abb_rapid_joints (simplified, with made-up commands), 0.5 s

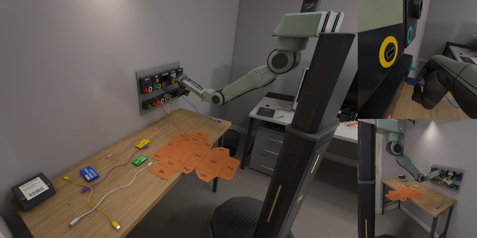R joints -12 44 63 -37 -81 94, 860 44 169, 44 10 -89, 25 -97 1, 2, tips 21 41 130, 24 72 132, 8 54 76, -14 51 68. Torso joints 668. Base. Camera -364 879 689, 74 -50 -45, -56 -83 0
MoveAbsJ [-12.2,44.3,63.1,-37.1,-81.2,93.6], v10, fine, tool0;
g_MoveTo 2.4;
Set_thumb [20.5,41.3,129.5];
Set_index [23.8,71.7,132.0];
Set_middle [8.2,53.9,75.8];
Set_ring [-13.8,51.4,67.5];
Set_torso [667.9];
Set_base [0.0,0.0,0.0];

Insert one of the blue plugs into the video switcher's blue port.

MoveAbsJ [-12.6,47.1,58.1,-37.6,-79.8,95.2], v40, fine, tool0;
g_MoveTo 0.0;
Set_thumb [27.2,71.2,109.2];
Set_index [30.9,41.1,109.4];
Set_middle [8.2,54.0,76.5];
Set_ring [-13.8,51.4,67.4];
Set_base [-0.1,0.0,0.0];
